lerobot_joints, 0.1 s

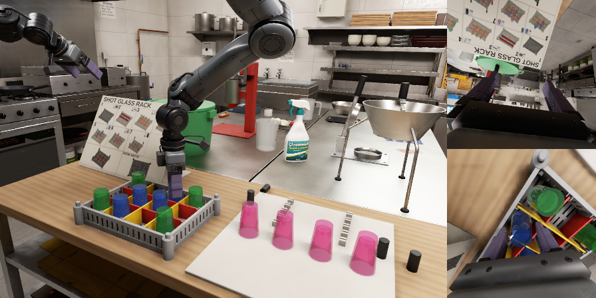R joints 51 27 -108 93 -53 -37 19, 289 -120 922, 1 -1 -100, -76 -65 0, 58. L joints -29 56 -2 138 -13 -53 66, 423 309 1216, 77 0 -64, 0 100 0, 94. Torso joints 715. Base. Camera -406 -550 1307, 88 36 -31, 38 -92 3
{"right_j1.pos": 50.6, "right_j2.pos": 27.1, "right_j3.pos": -108.4, "right_j4.pos": 93.0, "right_j5.pos": -52.7, "right_j6.pos": -37.1, "right_j7.pos": 19.0, "right_grip.pos": 62, "left_j1.pos": -28.6, "left_j2.pos": 56.2, "left_j3.pos": -2.0, "left_j4.pos": 137.6, "left_j5.pos": -12.7, "left_j6.pos": -53.2, "left_j7.pos": 66.3, "left_grip.pos": 100, "t1.pos": 715.3, "forward.pos": 0.0, "left.pos": 0.0, "turn_left.pos": 0.0}

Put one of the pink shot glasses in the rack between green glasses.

{"right_j1.pos": 51.0, "right_j2.pos": 27.6, "right_j3.pos": -108.0, "right_j4.pos": 94.4, "right_j5.pos": -53.9, "right_j6.pos": -37.4, "right_j7.pos": 20.0, "right_grip.pos": 62, "left_j1.pos": -28.5, "left_j2.pos": 56.2, "left_j3.pos": -2.1, "left_j4.pos": 137.6, "left_j5.pos": -12.7, "left_j6.pos": -53.2, "left_j7.pos": 66.3, "left_grip.pos": 100, "t1.pos": 715.5, "forward.pos": -0.2, "left.pos": 0.1, "turn_left.pos": 0.0}
